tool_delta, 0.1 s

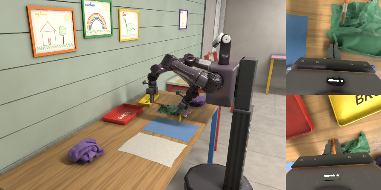R 78 638 1812, -1 100 0, 58 0 81, 12. L 264 682 1668, -45 85 27, 49 -2 87, 2. Base. Camera 1486, 0 31 95, 100 0 0

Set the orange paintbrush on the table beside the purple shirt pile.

R500534491499499515497 L500500500500500500498
